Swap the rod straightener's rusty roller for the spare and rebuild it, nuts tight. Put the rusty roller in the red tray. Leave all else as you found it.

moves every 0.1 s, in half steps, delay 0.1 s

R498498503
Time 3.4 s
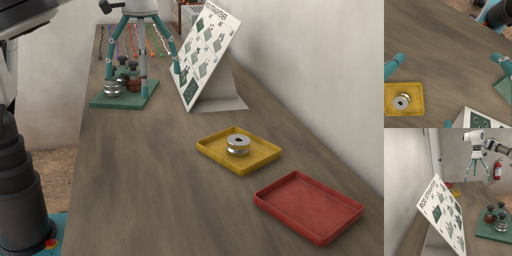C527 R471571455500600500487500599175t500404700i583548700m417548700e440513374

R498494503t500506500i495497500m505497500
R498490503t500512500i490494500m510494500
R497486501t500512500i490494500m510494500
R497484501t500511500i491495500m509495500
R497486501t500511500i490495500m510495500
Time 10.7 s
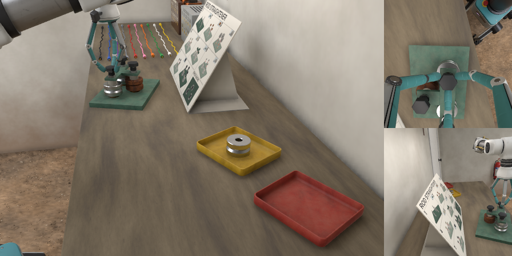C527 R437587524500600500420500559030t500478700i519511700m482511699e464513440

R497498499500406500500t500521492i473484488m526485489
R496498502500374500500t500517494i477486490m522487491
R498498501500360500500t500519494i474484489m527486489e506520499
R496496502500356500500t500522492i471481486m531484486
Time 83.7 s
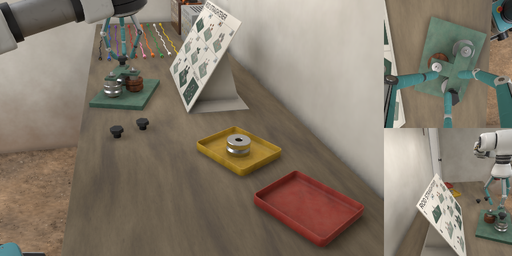C527 R444580544500600499412500548044t500472699i524514700m475514699e456520460

R484494538
hold
hold
hold
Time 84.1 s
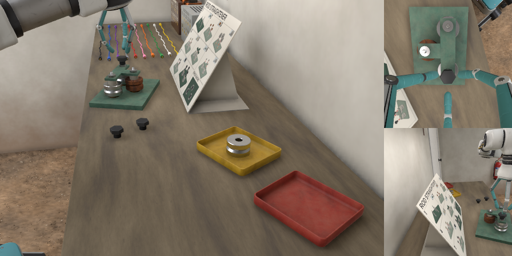C527 R441580551500600500422500563044t500472699i524514700m475514699e453519464

hold
R498506501
R498516501
R498530501
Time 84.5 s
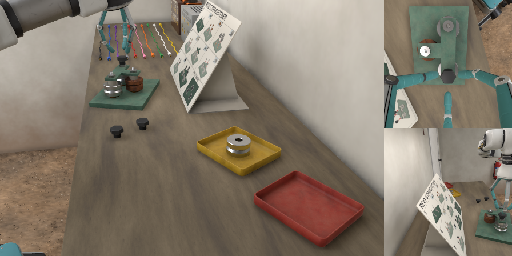C527 R441580551500600500422500562044t500472699i524514700m475514699e454519464

R497538499
R497534499
R497524499t500502500i497498500m502499500
R496510502500498500500t500504500i496497500m507496500
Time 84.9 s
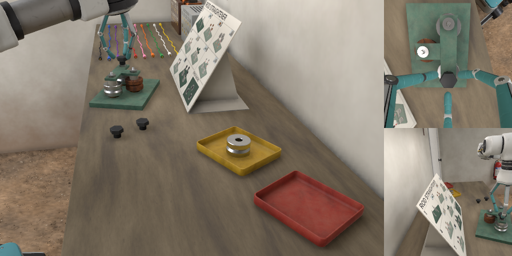C527 R441586551500600500422500562044t500472699i524514700m475514699e454522464

Rt500504500i496497500m508495500
R496500502500496500500t500504500i496498500m504498500
R497500499500488500500t500504500i495498500m503499500
R497498499500450500500t500504500
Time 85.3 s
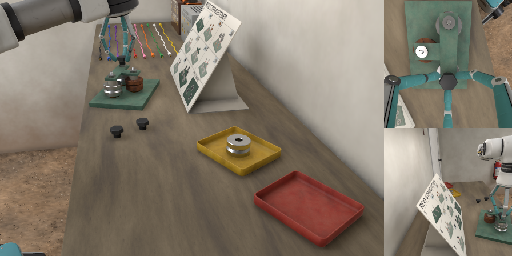C527 R441587552500600500421500561032t500477699i520511700m482510699e455523464

R497498499500408500500t500503499i494497498m506497498
R497498499500374500500t500512496i483489493m518490493
R497498499499360498500t500521492i473482487m529484487
R497498499499356498500t500522492i471481487m531484487
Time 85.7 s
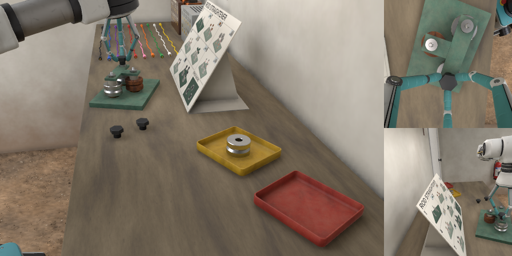C527 R441587551500600500401500514026t500481698i516511699m483509699e455524464

R498496501499354498500t500524491i469479485m534482485
R498496501500354500500t500527490i465477482m538480482
R497496499500356500500t500527489m538480481
R497496499500356500500i464476481m539480481
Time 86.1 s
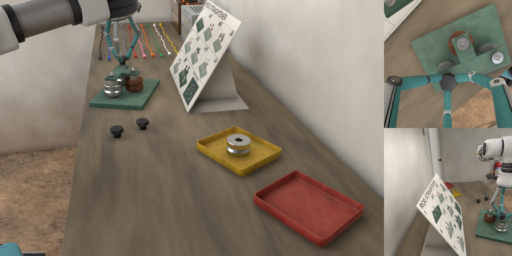C527 R441587552500600500423500436024t500482698i515511699m483509698e455526464

R497496499500356500500i465476481
R497496499499354498500
R497496499502354499500
R497496499502354499500t500528489i464476481m540480480
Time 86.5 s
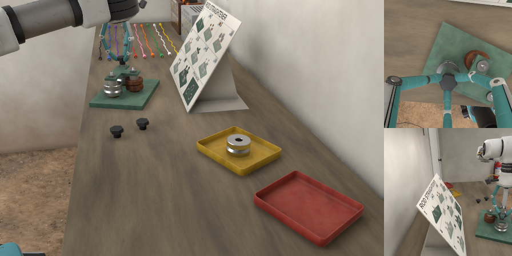C527 R441587552500600500486500401024t500482698i515511699m483508698e455526464

R497496499500356500500
R498496501499356498500
R498496501499356498500
R500496500500356500500
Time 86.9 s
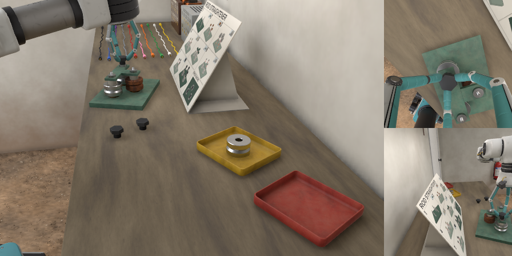C527 R441587552500600500572500430024t500482698i515510699m484509698e455527464

R500496500500354500500
R500496500500354500500
R498496501500354500500
R498496501500356500500
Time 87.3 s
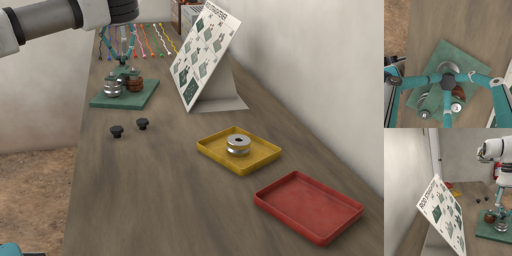C527 R441587551500600500600500496024t500481698i515510699m484508698e455528464

R498496501500356500500
R498496501500356500500
R498496501500360500500
R498496501500380500500
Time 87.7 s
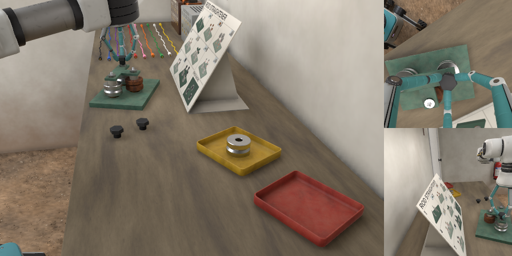C527 R441587551500600500570500572024t500481698i516510699m484509698e455529464

R498496501500408500500t500521493i471482487m530485487
R497496499500446500500t500507498i490494497m511495497
Rt500499500i500501500m499500500
Rt500499500i501501500m499500500
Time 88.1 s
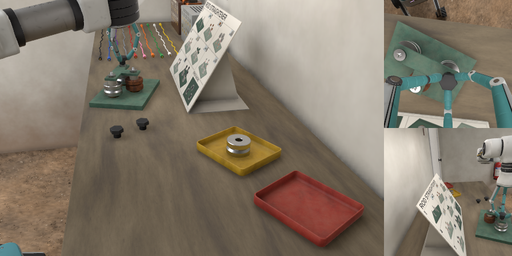C527 R441587551500600500518500598025t500481698i517510699m484509699e455529464

R496498500499500498500t500498500i501501500m498501500
Rt500498500i501500500
Rt500495500i505502500m495503500
Rt500494501m495503500
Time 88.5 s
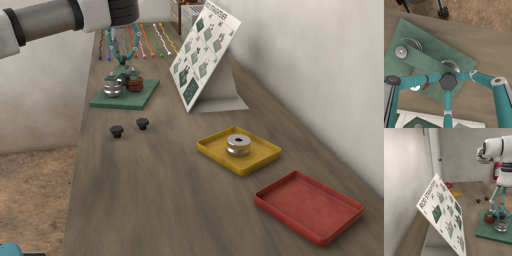C527 R441587551500600500515500599031t500478698i519512699m481510699e455529465

R498498501t500496501m495503500
Rt500498501i502501500
R498498501500526500500
R497498499500570500500t500499500
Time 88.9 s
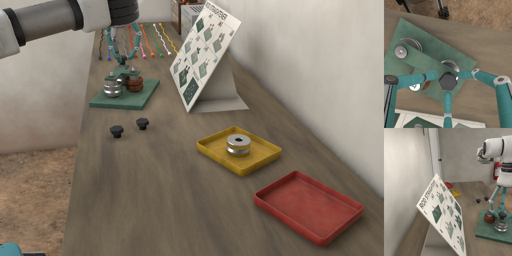C527 R442587552500600500516500599042t500473699i524514700m476514699e455529465

R497498499500612500500
R497498499502634499500
R496498500502642499500
R496498500502644499500
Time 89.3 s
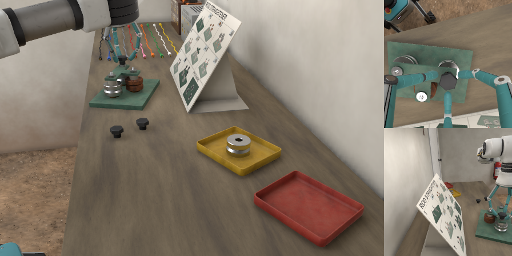C527 R442587551500600500562500579043t500472699i524514700m476514699e455529465

R496498500501646502500e500494500
R498498501501646502500
R498498501500644500500
R498496501500644500500
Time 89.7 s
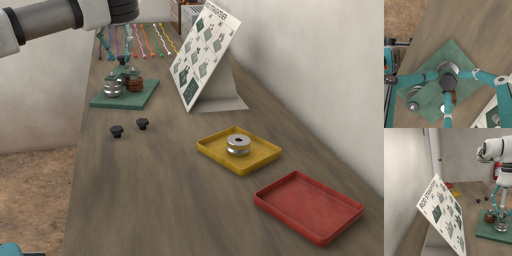C527 R441587551500600500600500496043t500472699i524514700m476514699e455527464

R496496500500644500500
R496498500500646500500
R497498499500644500500
R497500499500644500500
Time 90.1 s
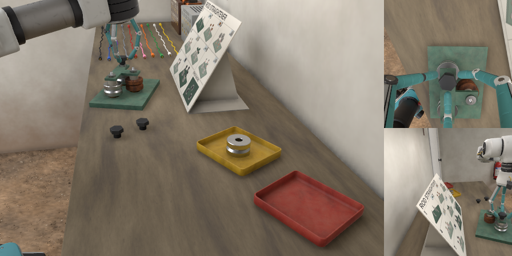C527 R441587551500600500564500423043t500472699i524514700m476514699e455527464

R497498499502644499500
R497498499502646499500
R498498501500646500500
R496498502500644500500
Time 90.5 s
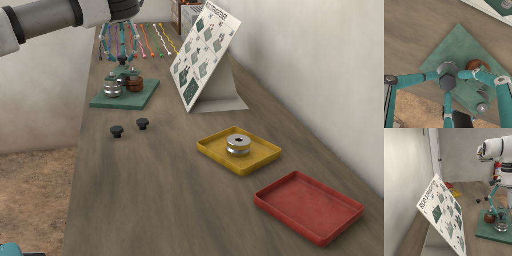C527 R442587551500600501496501400043t500472699i524514700m476514699e455526464

R496498502500644500500
R496498500500644500500
R497498499500646500500
R497498499500646500500
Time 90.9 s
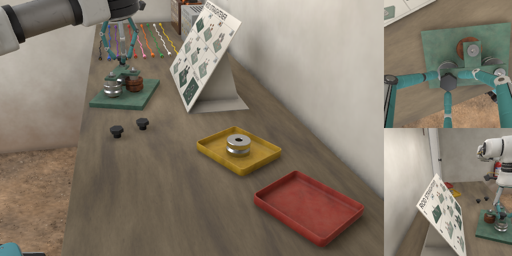C527 R441587552500600500423501436043t500472699i524514700m476514699e455525464

R498498501500644500500
R496498500500644500500
R496498500500634500500
R497498499500620500500
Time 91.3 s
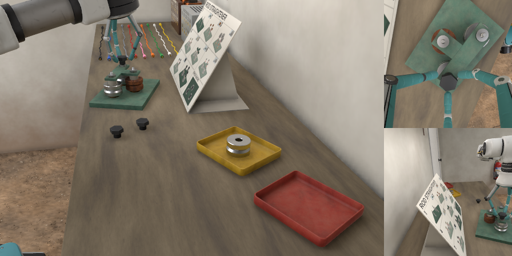C527 R441587551500600500403500524043t500472699i524514700m476514699e455524464

R497498499500588500500t500505500i496497500m504498500
R498498501500550500500t500509500
Rt500504500i496497500
Rt500504500i496498500m504498500
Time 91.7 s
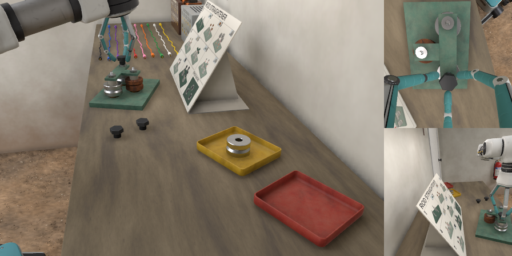C527 R441587551500600500424500565036t500477699i521512700m479512699e455523464

R497498499500474500500t500502500i496498500
R497498499500428500500m503498500
R497498499500386500500t500505498i492495497m506497498
R498498501500364500500t500514495i482488492m518490493
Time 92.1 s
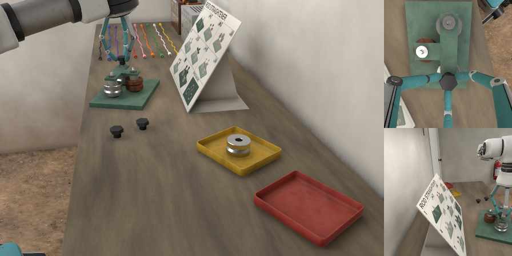C527 R441587551500600500413500549029t500480699i518512700m481510699e455524464

R496498500500358500500t500521493i473482488m527486489
R496496500500356500500
R496496500499356498500t500520493i474482488m527486489
R497496499499354498500
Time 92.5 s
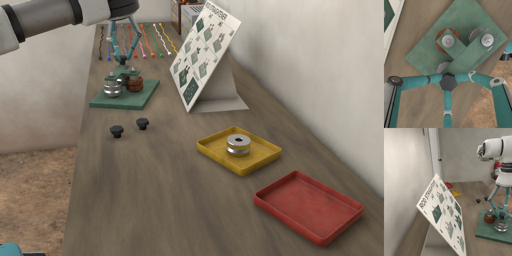C527 R441587551500600500402500480025t500482698i516510699m483509698e455525464

R497496499499354498500t500519493i476483489m526487489
R497496499500354500500
R497496499500356500500t500520493i474482488m527487489
R497496499500356500500t500524491i470480485m532484486
